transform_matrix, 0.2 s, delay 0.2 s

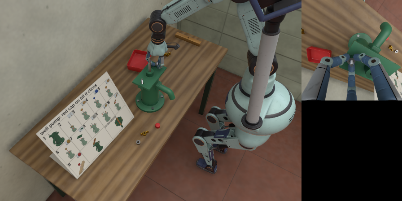R 397 183 950, -1 0 -100, -1 100 0, 14, tips 0 -15 146, 11 7 147, -16 9 146. Base. Camera -79 982 1897, 32 -50 -80, -84 -54 0
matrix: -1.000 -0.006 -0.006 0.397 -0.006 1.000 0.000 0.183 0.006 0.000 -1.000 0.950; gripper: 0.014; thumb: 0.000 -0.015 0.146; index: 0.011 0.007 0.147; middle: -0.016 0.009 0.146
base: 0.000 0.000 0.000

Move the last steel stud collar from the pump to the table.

matrix: -1.000 -0.006 -0.004 0.398 -0.006 1.000 -0.002 0.182 0.004 -0.002 -1.000 0.966; gripper: 0.000; thumb: 0.000 -0.004 0.141; index: -0.006 -0.004 0.136; middle: 0.001 0.000 0.138
